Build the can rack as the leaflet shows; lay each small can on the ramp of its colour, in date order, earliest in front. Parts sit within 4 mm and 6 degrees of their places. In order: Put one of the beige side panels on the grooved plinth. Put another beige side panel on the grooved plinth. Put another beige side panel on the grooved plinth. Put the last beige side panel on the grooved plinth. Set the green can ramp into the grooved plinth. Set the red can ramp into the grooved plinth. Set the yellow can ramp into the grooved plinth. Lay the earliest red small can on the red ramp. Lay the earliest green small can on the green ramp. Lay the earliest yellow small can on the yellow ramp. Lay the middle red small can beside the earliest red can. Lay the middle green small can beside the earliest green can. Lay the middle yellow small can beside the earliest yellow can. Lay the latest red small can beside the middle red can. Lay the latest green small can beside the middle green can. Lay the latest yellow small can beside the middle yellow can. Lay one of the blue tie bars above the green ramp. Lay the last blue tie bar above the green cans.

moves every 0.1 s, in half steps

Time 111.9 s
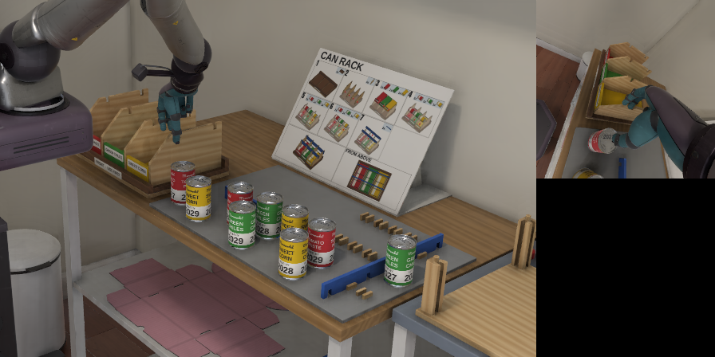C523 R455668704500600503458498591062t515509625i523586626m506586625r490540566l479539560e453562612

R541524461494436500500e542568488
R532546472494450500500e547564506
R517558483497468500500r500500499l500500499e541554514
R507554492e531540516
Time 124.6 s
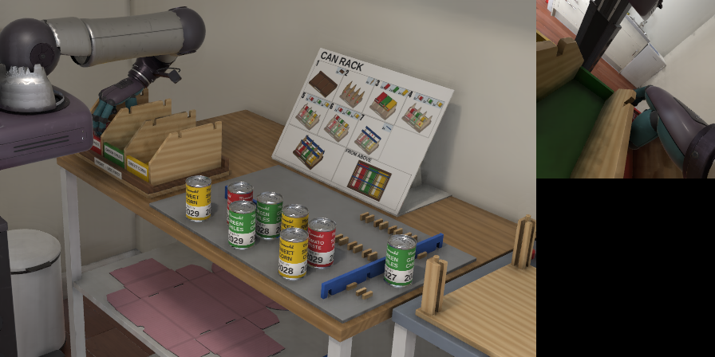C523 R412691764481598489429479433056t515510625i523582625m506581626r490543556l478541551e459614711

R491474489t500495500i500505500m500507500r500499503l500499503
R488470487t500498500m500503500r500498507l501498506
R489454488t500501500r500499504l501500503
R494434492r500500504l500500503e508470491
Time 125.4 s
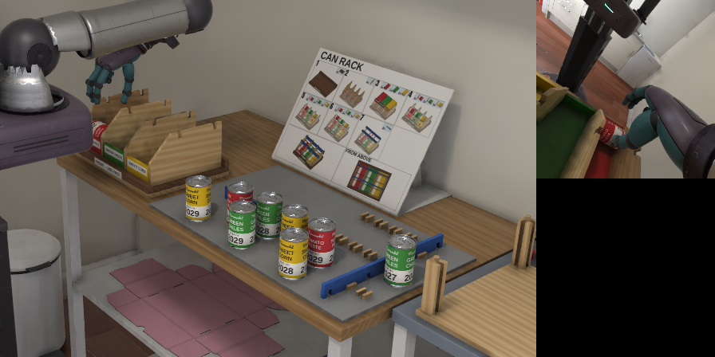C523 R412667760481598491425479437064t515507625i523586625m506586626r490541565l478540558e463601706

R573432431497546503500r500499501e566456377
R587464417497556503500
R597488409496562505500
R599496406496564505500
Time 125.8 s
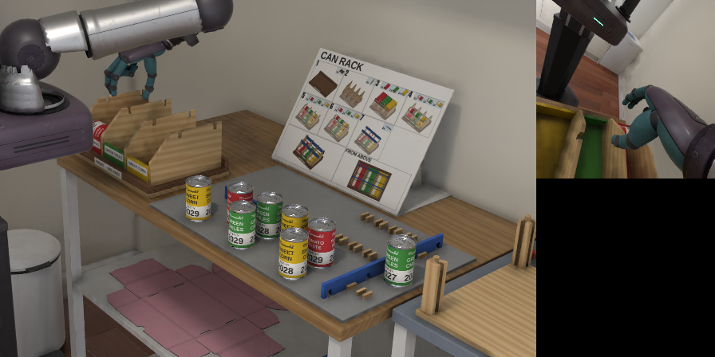C523 R427660747477597496409477465064t515507625i523586625m506586626r490540566l479540559e474594682

R599498406496564505500
R599498406496564502500
R599498406496564502500e503488337
R599500406496564502500
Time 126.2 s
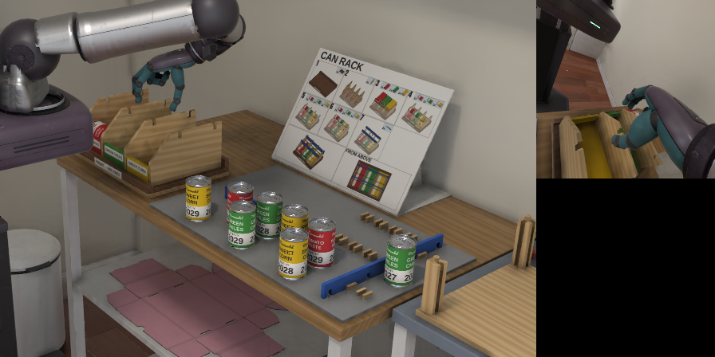C523 R445660731475597503403475503064t515507625i523586625m506586626r490540566l479540559e478590653

R599500406495564503500
R598500408495564503500
R598498408495564503500
R598500408494564500500
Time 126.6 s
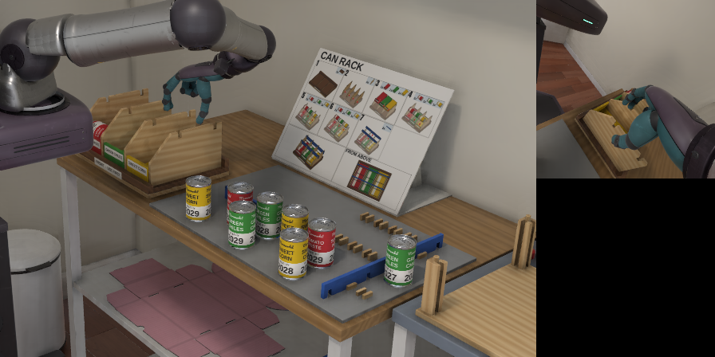C523 R462660715476597510412474540064t515507625i523586625m506586626r490540566l479540559e474588627

R597498409494564500500
R597500409493564499500
R597500409492564501500e447488415
R595500408492564501500
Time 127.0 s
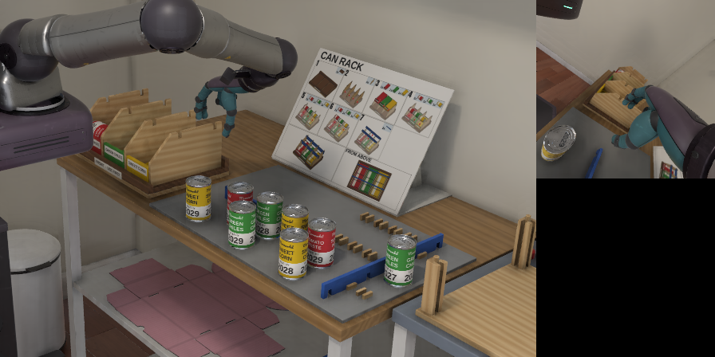C523 R480660700480597514434476571064t515507625i523586625m506586626r490540566l479540559e465585610

R597498409492564501500
R595498411492564501500
R595498411492564501500
R595498411492564501500
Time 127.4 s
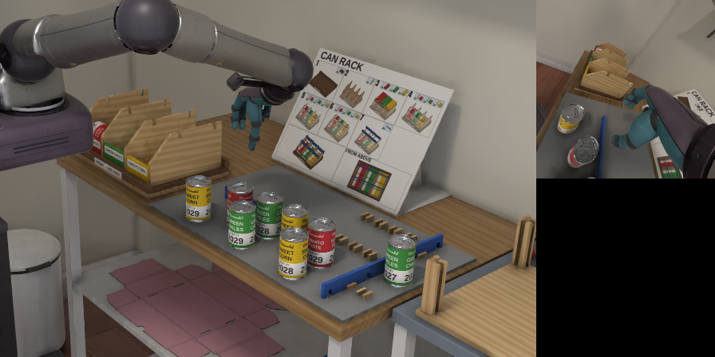C523 R497660684485598516466480592064t515507625i523586625m506586626r490540566l479540559e456583600

R595498411490564499500
R595498411490564499500
R595498411489564498500
R595498411489564498500
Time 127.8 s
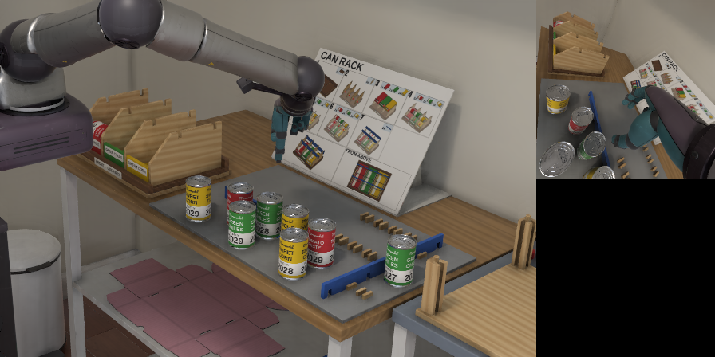C523 R514660669491599515504486599064t515507625i523586625m506586626r490540566l479540559e450579596

R596498413489564498500
R596498413489564498500
R596498413489564498500e496486505
R596498413489564498500
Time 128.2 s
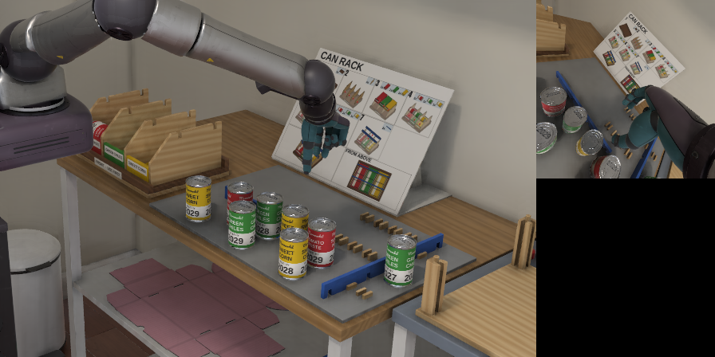C523 R531660653496599511541492591064t515507625i523586625m506586626r490540566l479540559e449576596

R596498413487564497500
R596500413486562498500
R597504415487560500500
R596512416489554498500
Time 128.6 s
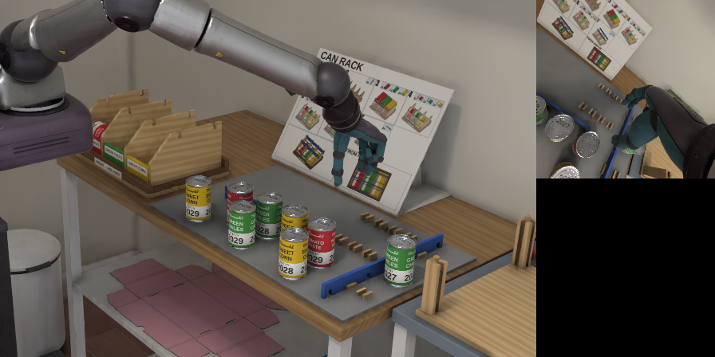C523 R549661637499600504571498570064t515507625i523586625m506586626r490540566l479540559e452574600

R593532419491544498500
R586552424491532498500
R576570433
R565576443
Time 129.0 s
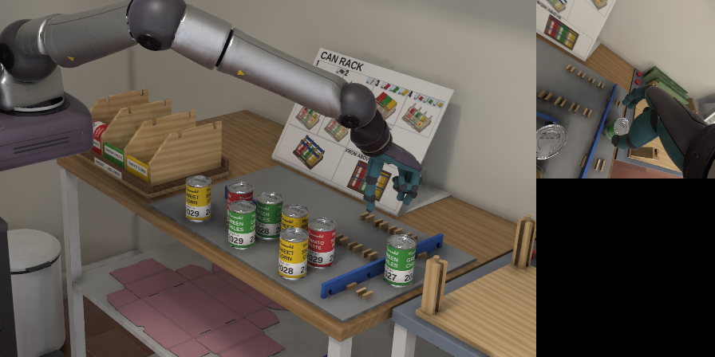C523 R564670624500600501583500556064t515507625i523586625m506586626r490540566l479540559e460582605

R549568455498502499500
R533550468
R517528483
hold
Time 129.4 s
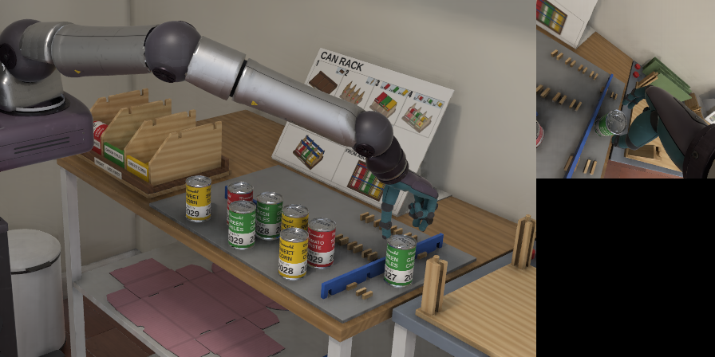C523 R570678619500600500583500555064t515507625i523586625m506586626r490540566l479540559e466596607

hold
hold
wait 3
R496496502
hold
